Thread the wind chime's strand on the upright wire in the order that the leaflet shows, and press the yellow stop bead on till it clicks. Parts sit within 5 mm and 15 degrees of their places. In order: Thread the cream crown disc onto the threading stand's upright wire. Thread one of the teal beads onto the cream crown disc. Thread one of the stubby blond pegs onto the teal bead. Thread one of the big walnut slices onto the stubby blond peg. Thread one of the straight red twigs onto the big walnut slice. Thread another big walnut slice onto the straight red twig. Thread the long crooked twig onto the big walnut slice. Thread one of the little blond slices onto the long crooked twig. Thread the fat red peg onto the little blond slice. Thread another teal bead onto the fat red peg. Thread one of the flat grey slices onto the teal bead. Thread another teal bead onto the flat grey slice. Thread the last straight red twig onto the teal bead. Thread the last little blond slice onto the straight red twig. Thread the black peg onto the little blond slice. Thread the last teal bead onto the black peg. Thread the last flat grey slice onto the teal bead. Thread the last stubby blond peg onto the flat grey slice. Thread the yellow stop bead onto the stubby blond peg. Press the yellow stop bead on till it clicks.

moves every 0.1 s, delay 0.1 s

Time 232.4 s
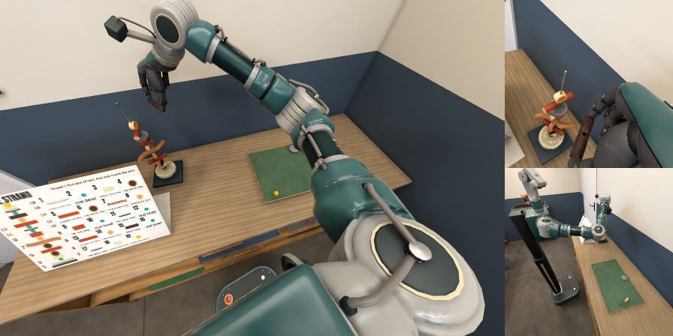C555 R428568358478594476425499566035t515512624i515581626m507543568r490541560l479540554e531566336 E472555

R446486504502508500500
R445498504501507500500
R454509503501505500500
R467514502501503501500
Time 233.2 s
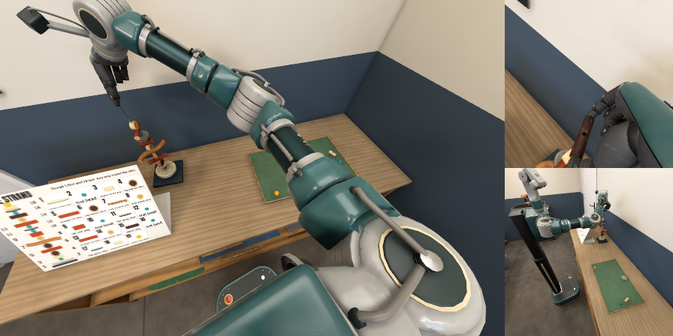C555 R401567361475595480434498575035t515512624i515581626m507543568r490541560l479540554e502556329 E472555

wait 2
R499500498
hold
Rt499505500m500501499
R500500498
hold
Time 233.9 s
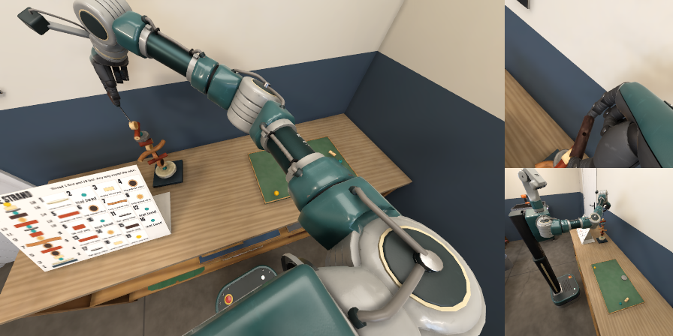C555 R400567361475595480434498575036t515512625i515581626m507544567r490541560l479540554e502557330 E472555

R500500498
R500501498
R500503499499500500500
R500505499498500501500
R500506499
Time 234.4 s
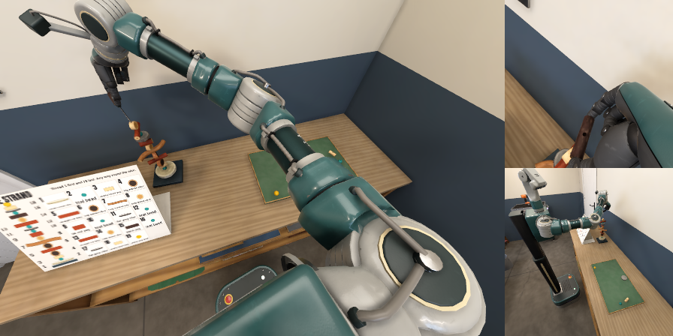C555 R401568362475595480434498575036t514512625i515581626m507544567r490541560l479540554e502557330 E472555

R500506498
R499506498
R499506498
R500506498
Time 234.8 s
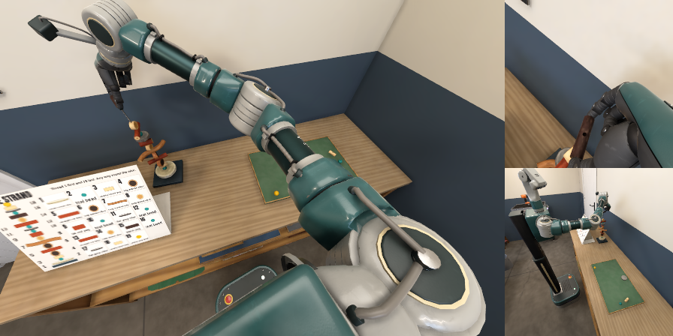C555 R401571362474594478434499575036t514512625i515581626m507544567r490541560l479540554e503559330 E472555

R500505498
R500504498
hold
hold
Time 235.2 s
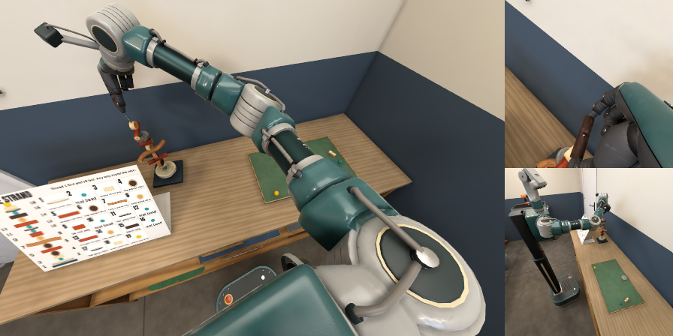C555 R401573362474594479434499575036t514512625i515581626m507544567r490541560l479540554e503560330 E472555

Rt502505499
hold
R500505498
R500514498
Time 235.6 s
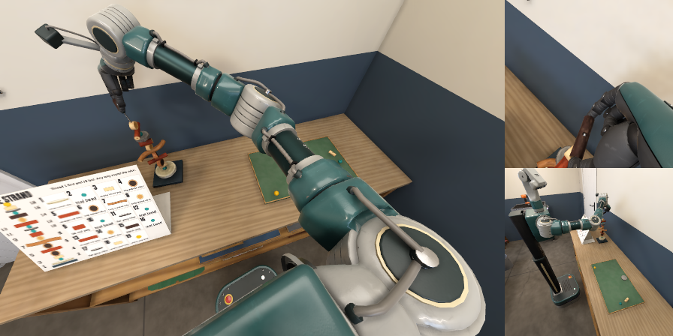C555 R401573362474594479434499575036t516512624i515581626m507544567r490541560l479540554e503561330 E472555

R499523499t499505500
R499525499e502511500
R500523499
R500516498
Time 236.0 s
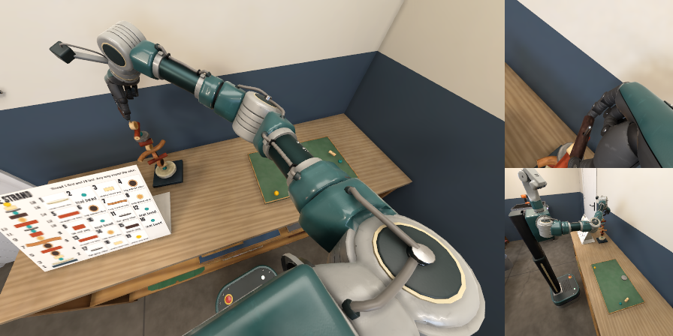C555 R400581362474594478434499575036t515512624i515581626m507544567r490541560l479540554e504565330 E472555

R500510498t500502500i500498500
R500505498t501500500i500501500
R500502499t500499500
Rt500498500i500502500
